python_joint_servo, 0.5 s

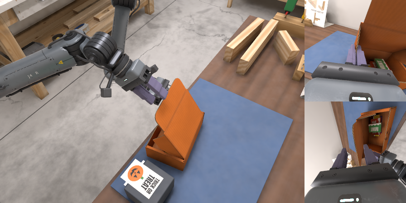R joints 1 23 -76 123 52 -57 -92, 311 36 1073, 61 37 -70, -64 -30 -71, 50. L joints -22 -1 -44 68 74 20 -150, 296 167 928, 91 40 -14, 40 -91 1, 6. Torso joints 740. Base. Camera 652 -239 1596, -50 38 -78, 65 75 -5
right.servo_j([0.026, 0.399, -1.334, 2.149, 0.912, -0.993, -1.612])
right.gripper.move(0.050)
left.servo_j([-0.392, -0.015, -0.761, 1.190, 1.287, 0.356, -2.611])
left.gripper.move(0.006)
torso.move(0.740)
base.move(0.000, 0.000, 0.000)

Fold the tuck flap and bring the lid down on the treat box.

right.servo_j([0.068, 0.237, -1.280, 2.006, 0.838, -1.033, -1.582])
left.servo_j([-0.392, -0.017, -0.761, 1.188, 1.288, 0.357, -2.611])
left.gripper.move(0.004)
